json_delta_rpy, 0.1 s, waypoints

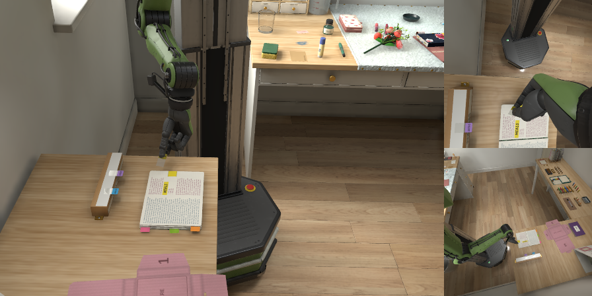R 341 -288 60, 47 -59 -66, -41 52 -75, 0, tips 15 42 124, 17 53 125, 6 44 64, -10 42 57. Base. Camera 1324 -504 827, -75 29 -60, 34 94 3

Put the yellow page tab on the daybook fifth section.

{"arm": {"position": {"x": 11.6, "y": 17.1, "z": -5.0}, "rotation": {"roll": -0.9, "pitch": -1.5, "yaw": 15.0}, "thumb": {"thumb_x": 1.0, "thumb_y": 7.5, "thumb_z": -2.8}, "index": {"index_x": 1.0, "index_y": -5.3, "index_z": -2.7}, "middle": {"middle_x": 0.0, "middle_y": 1.0, "middle_z": -0.7}, "ring": {"ring_x": 0.0, "ring_y": 0.5, "ring_z": -0.5}}, "base": {"forward": 0.1, "left": 0.0, "turn_left": 0.0}}
